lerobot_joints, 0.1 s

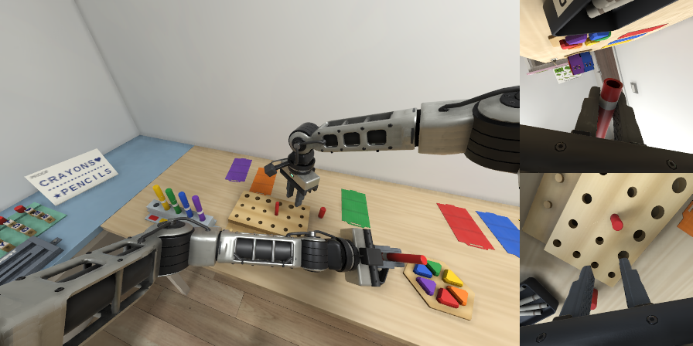R joints 99 16 -118 80 -76 67 -65, 495 -70 106, 0 0 -100, 83 55 0, 32. L joints 49 -2 -93 82 15 -7 7, 331 -292 104, 12 -97 -21, 88 1 47, 17. Torso joints 432. Base. Head 5 40. Camera 125 7 515, 76 6 -65, 8 -100 0
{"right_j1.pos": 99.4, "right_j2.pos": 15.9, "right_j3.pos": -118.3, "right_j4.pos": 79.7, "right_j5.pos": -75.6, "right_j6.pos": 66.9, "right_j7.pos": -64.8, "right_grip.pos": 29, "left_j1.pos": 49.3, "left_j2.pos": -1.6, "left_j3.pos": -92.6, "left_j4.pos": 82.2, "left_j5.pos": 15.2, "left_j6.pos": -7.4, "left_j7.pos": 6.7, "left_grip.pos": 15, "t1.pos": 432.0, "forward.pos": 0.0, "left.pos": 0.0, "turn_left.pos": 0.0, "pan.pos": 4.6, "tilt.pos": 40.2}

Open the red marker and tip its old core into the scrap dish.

{"right_j1.pos": 99.9, "right_j2.pos": 10.0, "right_j3.pos": -118.0, "right_j4.pos": 76.7, "right_j5.pos": -73.4, "right_j6.pos": 67.3, "right_j7.pos": -62.4, "right_grip.pos": 29, "left_j1.pos": 49.4, "left_j2.pos": -1.7, "left_j3.pos": -92.7, "left_j4.pos": 82.0, "left_j5.pos": 15.2, "left_j6.pos": -7.1, "left_j7.pos": 6.7, "left_grip.pos": 0, "t1.pos": 432.1, "forward.pos": -0.1, "left.pos": 0.0, "turn_left.pos": 0.0, "pan.pos": 4.6, "tilt.pos": 40.1}
